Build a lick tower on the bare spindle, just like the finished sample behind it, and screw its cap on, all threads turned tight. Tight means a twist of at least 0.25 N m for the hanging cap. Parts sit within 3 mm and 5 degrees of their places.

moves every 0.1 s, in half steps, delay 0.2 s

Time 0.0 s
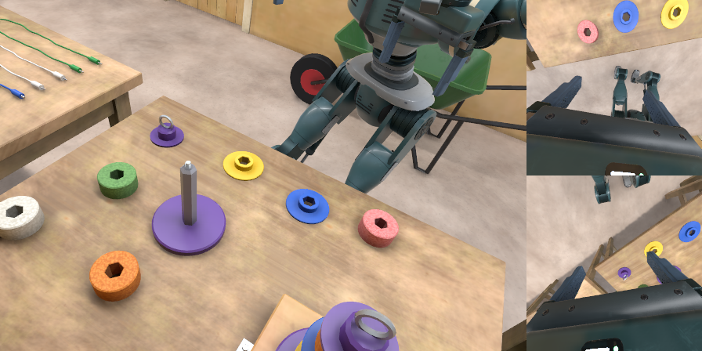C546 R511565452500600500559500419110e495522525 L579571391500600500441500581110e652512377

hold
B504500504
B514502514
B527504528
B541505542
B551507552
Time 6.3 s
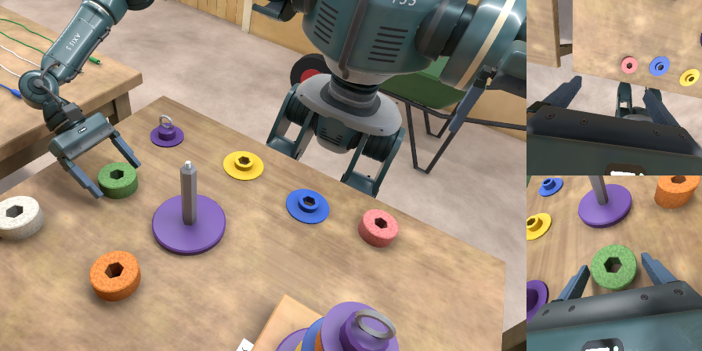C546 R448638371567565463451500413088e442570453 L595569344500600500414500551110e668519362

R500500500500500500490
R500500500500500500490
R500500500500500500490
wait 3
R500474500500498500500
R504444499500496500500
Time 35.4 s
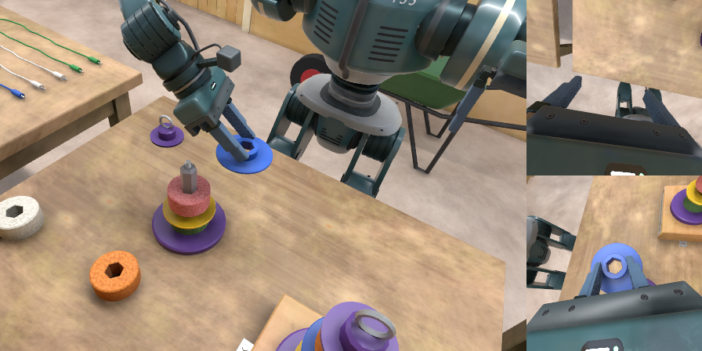C546 R507593358567573488483500402042e446546436 L595569345500600500414500551110e668519362

R428512478502490500500
R450518485500494500500
R471514492500496502500
R486508496
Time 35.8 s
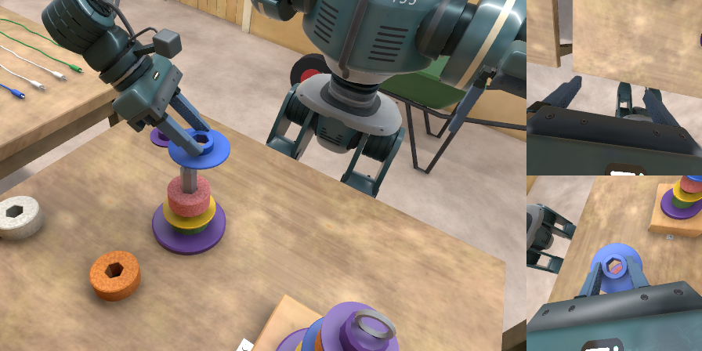C546 R490590353568573495492500400042e448547431 L595570344500600500414500551110e668519362

hold
hold
hold
R502516500
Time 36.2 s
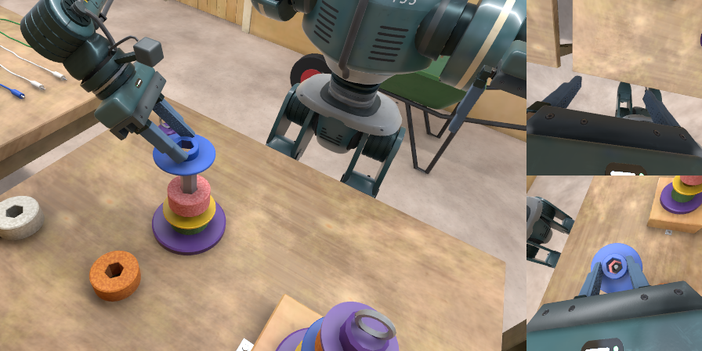C546 R486592352567574496494500400042e449548429 L595569344500600500414500551110e668519362

R504532501
R504536501
R502528500
R500524500
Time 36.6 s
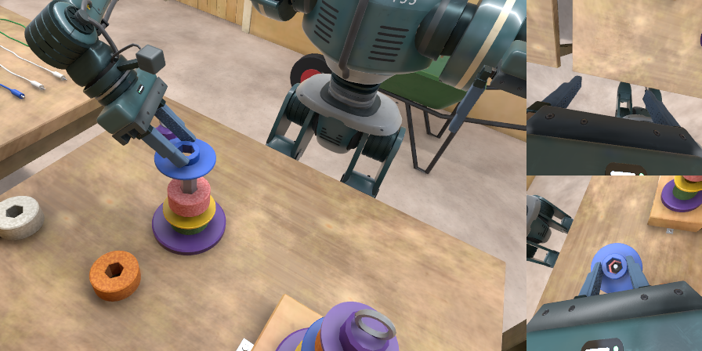C546 R486595352567574496493500400042e448550429 L595569344500600500414500551110e668519362

R500524500
R500534500e501510496
R496546499500500502500e501514496
R496548499e503516494
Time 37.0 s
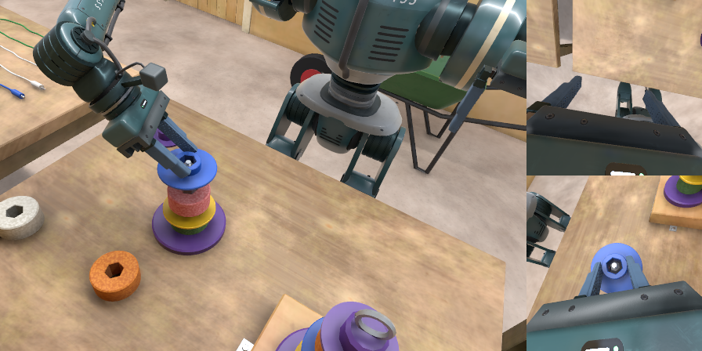C546 R487600352568573496494500400042e448552429 L595569345500600500414500551110e668519362

R496548499
R496534499
R496516499
R496508497
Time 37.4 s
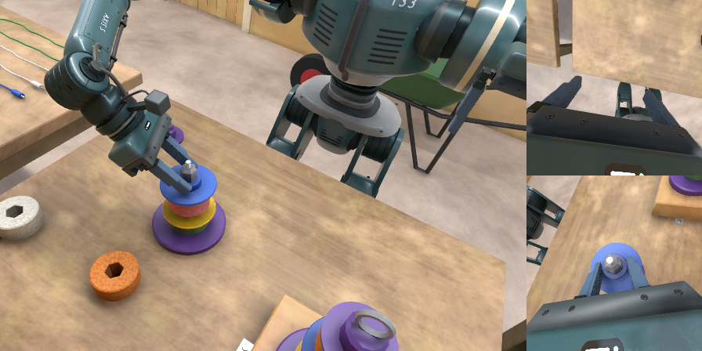C546 R487611352568574496494500400042e449557428 L595570344500600500414500551110e668520362

hold
hold
R496506499500500502517
R496504499
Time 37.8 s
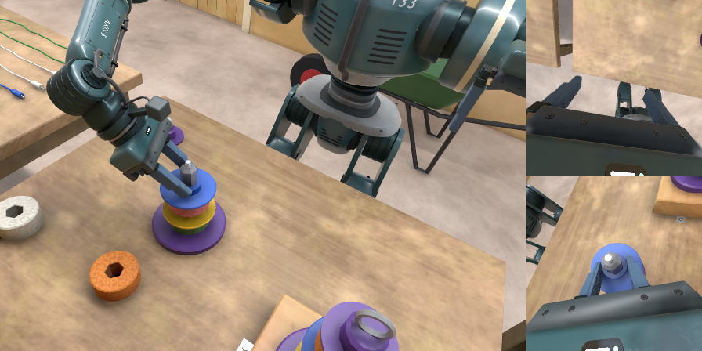C546 R487612352568574496494500400042e449557428 L595569345500600499414500551110e668520362

R498500498
R496496497
R480484499
R457474502500502500533
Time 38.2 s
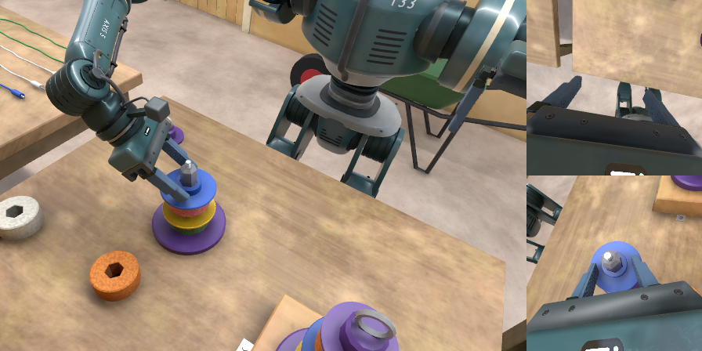C546 R486612352567574496494500400059e449557428 L595570345500600500414500551110e668520362

R434466497500506500500
R421466487500512500500
R431476470500522500500
R449492457500532500500
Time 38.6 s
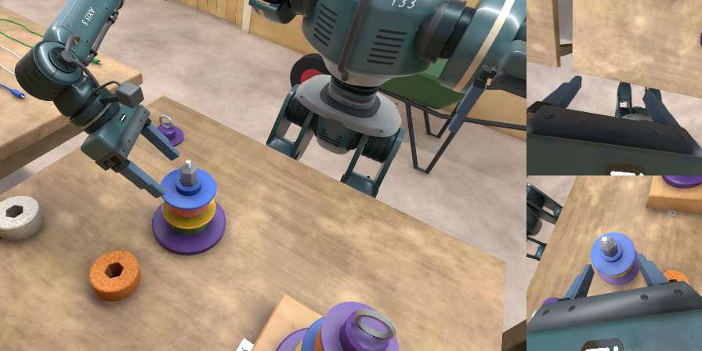C546 R476606351567574494491500400082e448555429 L595569345500600500414500551110e668520362

R464504451500538500500
R473510450500538500500
R476514450500538500500
R478516453500538500500
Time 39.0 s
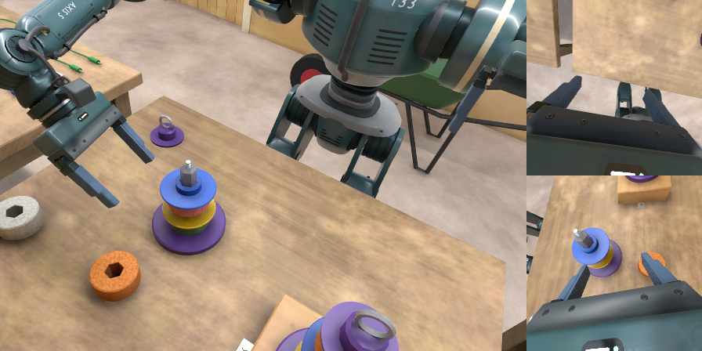C546 R465605342564574478468500405092e449556427 L595569344500600500414500551110e668520362

R480518457500538500500e502498500
R483522461500538502500
R486526466500538502500
R488530470500538500500
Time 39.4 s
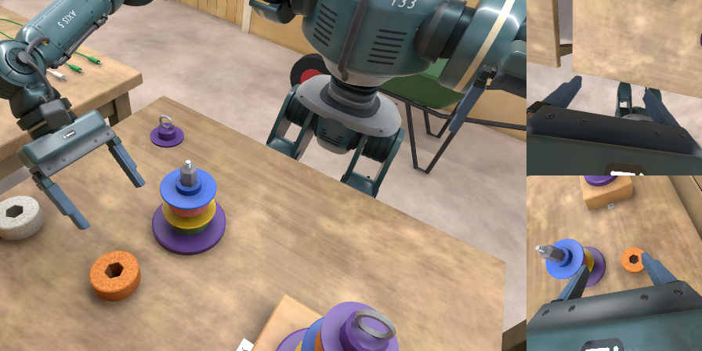C546 R461608333555574462443501418092e450557425 L595569344500600500414500551110e668520362

R489536474500536500500
R493540479498536500500
R494542483498536500500
R496540487500532500500
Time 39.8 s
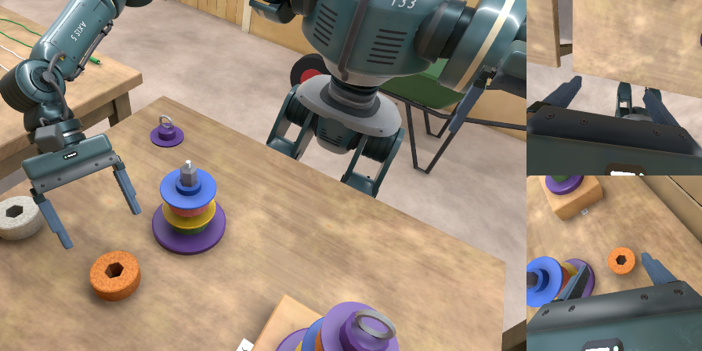C546 R458616326541574447421500439092e449558427 L595570344500600500414500551110e668520362

R499530492500524500500
R501520494500516500500
R498510498500510502500
R500506498
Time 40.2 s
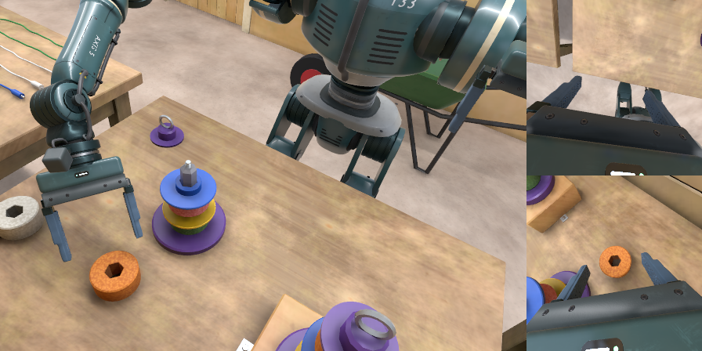C546 R458623324531574440411501454092e449558428 L595570344500600500414500551110e668520362

hold
hold
hold
R505518495
R510538487
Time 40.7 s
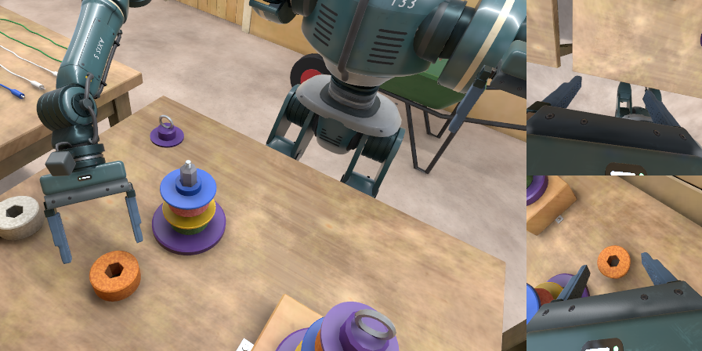C546 R458624324529574439410500457092e449558428 L595569344500600500414500551110e668520362

R514552484502500500500
R515554482
R512548484
R510540487500500500460
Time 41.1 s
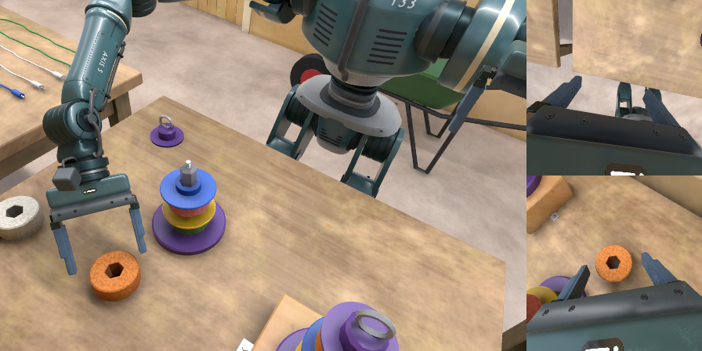C546 R459630321529574440410500457092e451562424 L595569344500600500414500551110e668520362

R505522493500500500460
R502510498500500500460
R500500500500500500460
R500500500500500500460
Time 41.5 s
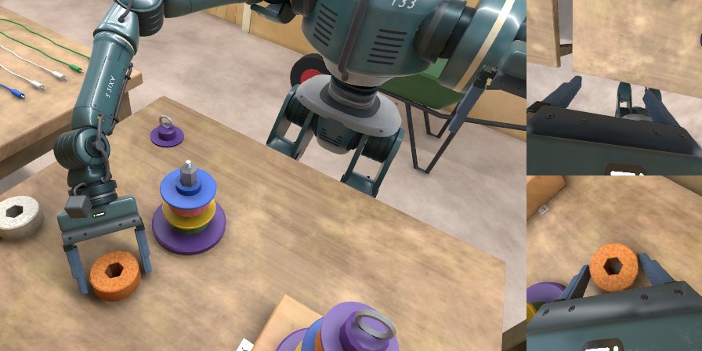C546 R461639319529575440410500457082e454568420 L595570344500600500414500551110e668520362

R500500500500500500490
R500500500500500500490
R500500500500500500490
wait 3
R502474500500494500500
R502444502500488500500
R505412505498480500500e489456507
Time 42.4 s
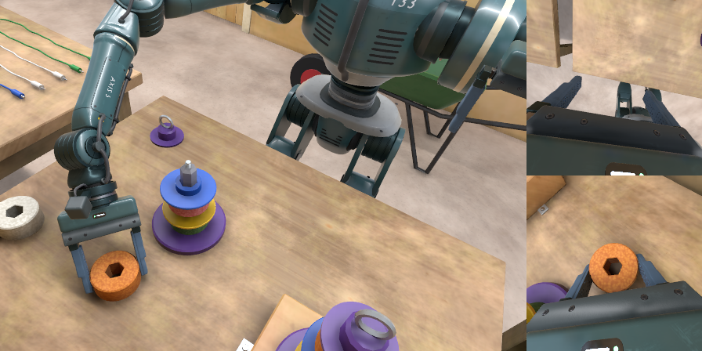C546 R461639319529574440410500457073e454569420 L595569344500600500414500551110e668520362

R510396514500474500500e490448511
R517388523500472500500e487446518
R526388532498472498500e485450524
R535400543500472498500e485450534
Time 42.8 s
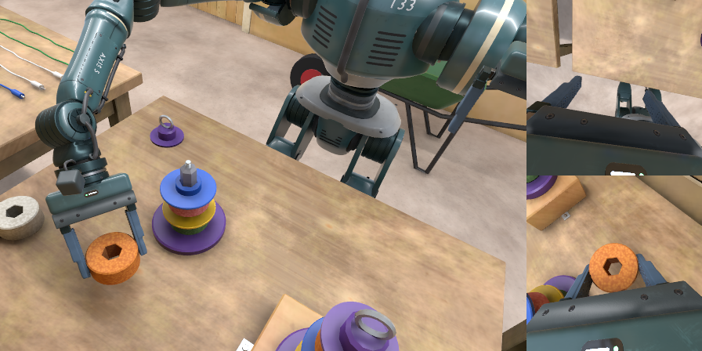C546 R463620321538575445418500443073e451557423 L595569344500600500414500551110e668519362

R539404552500470500500
R546410561500470500500
R549420567500470498500
R554448576500470498500
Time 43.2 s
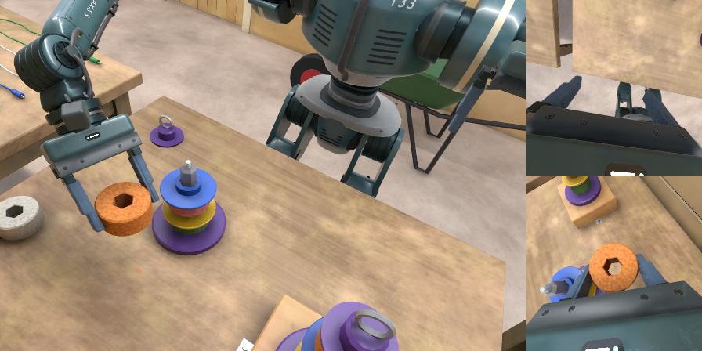C546 R469602329548575453430500429073e449550429 L595570344500600500414500551110e668520362

R558480579500472498500
R548502563500478498500
R532514545500484500500e493498525
R517514524
